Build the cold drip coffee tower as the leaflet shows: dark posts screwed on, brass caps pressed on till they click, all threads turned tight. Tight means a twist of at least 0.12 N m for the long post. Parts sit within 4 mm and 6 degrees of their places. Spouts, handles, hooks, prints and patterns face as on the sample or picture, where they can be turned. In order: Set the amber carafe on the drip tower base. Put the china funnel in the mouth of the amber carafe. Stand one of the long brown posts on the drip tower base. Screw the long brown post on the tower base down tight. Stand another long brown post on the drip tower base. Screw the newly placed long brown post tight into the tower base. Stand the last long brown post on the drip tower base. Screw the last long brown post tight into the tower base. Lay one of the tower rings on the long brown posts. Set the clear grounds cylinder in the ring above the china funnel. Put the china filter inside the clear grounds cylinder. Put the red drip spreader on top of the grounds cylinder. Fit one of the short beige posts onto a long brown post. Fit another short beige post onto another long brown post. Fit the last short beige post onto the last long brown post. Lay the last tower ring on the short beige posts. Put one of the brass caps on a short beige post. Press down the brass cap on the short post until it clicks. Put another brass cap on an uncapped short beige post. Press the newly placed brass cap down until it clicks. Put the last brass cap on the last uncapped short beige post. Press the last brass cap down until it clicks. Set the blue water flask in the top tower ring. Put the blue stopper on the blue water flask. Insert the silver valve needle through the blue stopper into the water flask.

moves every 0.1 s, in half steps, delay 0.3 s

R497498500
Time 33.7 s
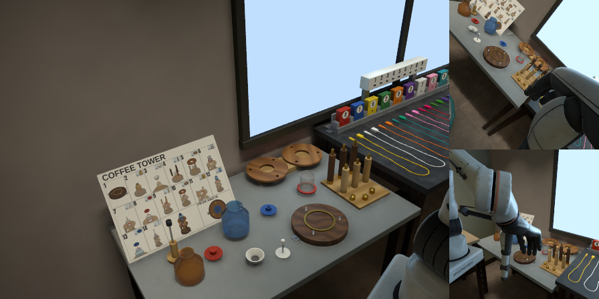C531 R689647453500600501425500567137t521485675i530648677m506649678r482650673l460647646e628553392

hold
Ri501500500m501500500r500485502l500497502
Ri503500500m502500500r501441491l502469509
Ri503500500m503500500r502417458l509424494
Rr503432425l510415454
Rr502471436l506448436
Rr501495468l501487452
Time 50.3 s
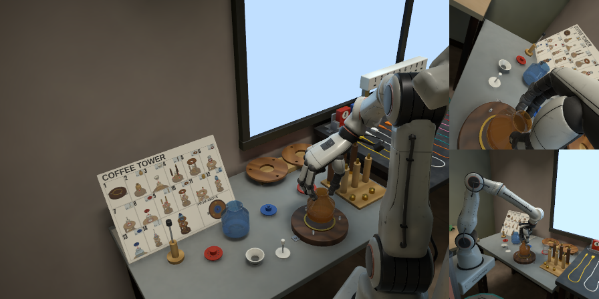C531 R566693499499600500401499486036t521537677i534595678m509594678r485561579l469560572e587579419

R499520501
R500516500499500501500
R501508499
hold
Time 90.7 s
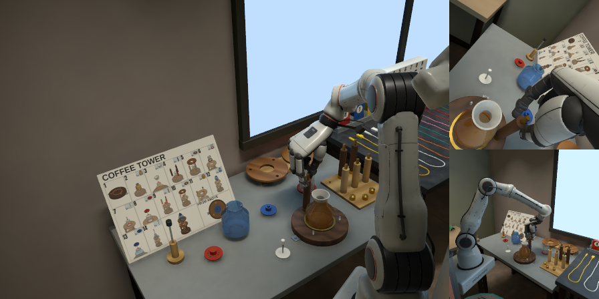C531 R557690513500600499405499469000t506554676i537580678m509563598r486558588l469557579e585585435

Rt513511496i493488494
Rt514513495i494487494
Rt513514495i495486495
Rt511516495i496485495
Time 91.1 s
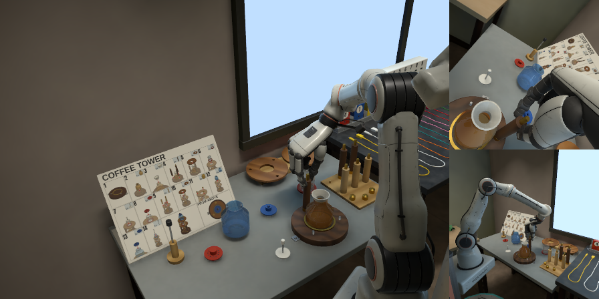C531 R557690513500600499405499469003t512550677i532583679m509563598r486558588l469557579e585585435

Rt510517495
Rt502499500i498501500
Rt500496499i500504500
Rt499496499i500504500
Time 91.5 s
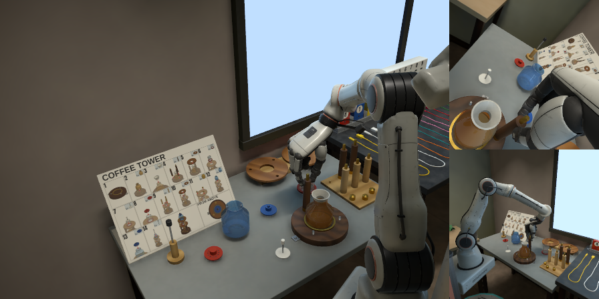C531 R557690513500600499405499469007t520546677i523586679m510563598r486558588l469557579e585585435

Rt495498500i505502500
Rt488501500i511499500
Rt484506500i515494500
Rt487508500i513492500
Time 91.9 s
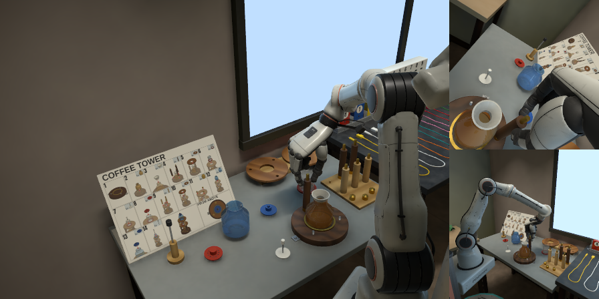C531 R557690513500600499405499469013t521542677i522590679m510563598r486558588l469557579e585585435

Rt496510500i505491499
Rt505512499i497489497
Rt511515498i492485496
Rt513509499i493489497
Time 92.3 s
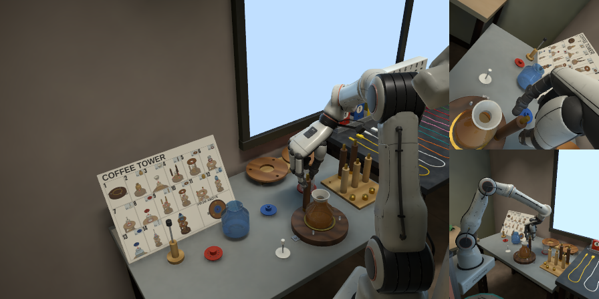C531 R557690513500600499405499469004t504548677i540583679m509563598r486558588l469557579e585585435

Rt513509499
R500500500t513509498
Rt514511497i495489495
Rt514512496i494488494
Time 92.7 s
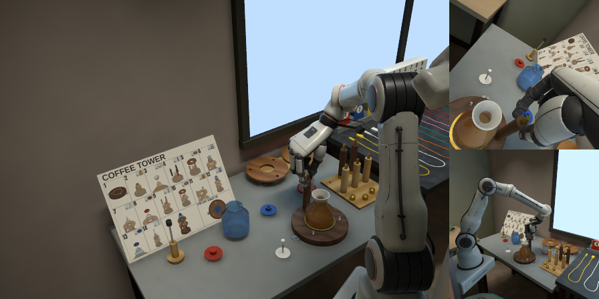C531 R557690513500600499405499469000t507552677i535581679m509563598r486558588l469557579e585585435

Rt513513495i493488494
Rt513514495i494486494
Rt512516495i495485495
Ri497485495
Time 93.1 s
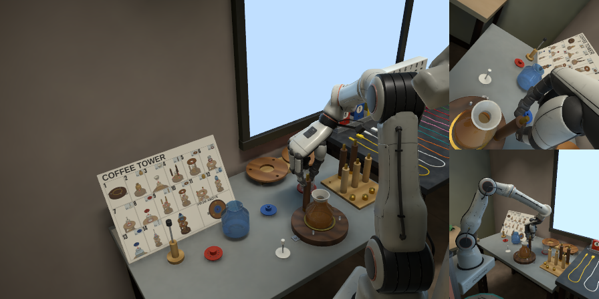C531 R557690513500600499405499469004t513548677i531584679m509563598r486558588l469557579e585585435

Rt503500500i497501500
Rt501497500i499503500
Rt501496499i500504500
Rt498497499i503503499
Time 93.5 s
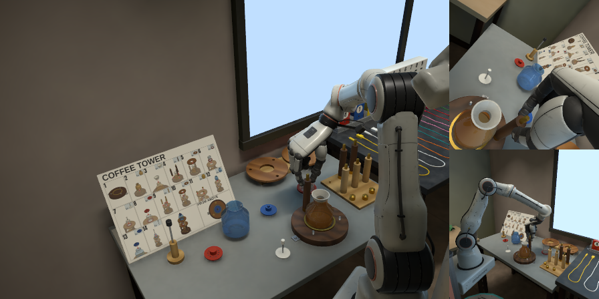C531 R557690513500600499405499469008t521546677i522586678m510563598r486558588l469557579e585585435

Rt491500500i509500500
Rt485504500i514496500
Rt485508500i514492500
Rt491509500i508492500
